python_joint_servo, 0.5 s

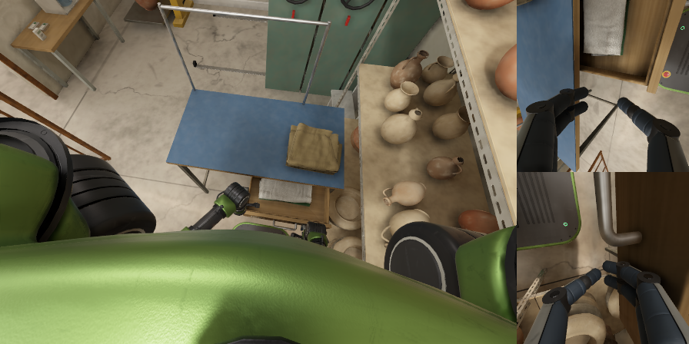R joints 3 -23 67 -1 -64 -2, 192 -226 698, 35 0 -94, 94 0 35, 2, tips 0 -11 145, 12 8 146, -12 8 146. L joints -34 -27 106 6 -88 33, 290 113 883, 50 0 -87, -87 0 -50, 41, tips 0 30 146, 12 -29 147, -12 -29 147. Torso joints 821. Base. Camera 83 9 1800, 35 6 -93, 16 -99 0
right.servo_j([0.045, -0.402, 1.176, -0.020, -1.112, -0.036])
right.gripper.move(0.002)
right.move_thumb(0.000, -0.011, 0.145)
right.move_index(0.012, 0.008, 0.146)
right.move_middle(-0.012, 0.008, 0.146)
left.servo_j([-0.591, -0.468, 1.854, 0.099, -1.533, 0.580])
left.gripper.move(0.041)
left.move_thumb(0.000, 0.030, 0.146)
left.move_index(0.012, -0.029, 0.147)
left.move_middle(-0.012, -0.029, 0.147)
torso.move(0.821)
base.move(0.000, 0.000, 0.000)

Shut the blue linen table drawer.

right.servo_j([0.043, -0.305, 1.109, -0.012, -1.069, -0.039])
right.gripper.move(0.008)
right.move_thumb(0.000, -0.011, 0.146)
right.move_index(0.012, 0.013, 0.148)
right.move_middle(-0.012, 0.014, 0.148)
left.servo_j([-0.590, -0.467, 1.852, 0.099, -1.533, 0.579])
left.move_index(0.012, -0.028, 0.146)
left.move_middle(-0.012, -0.028, 0.147)
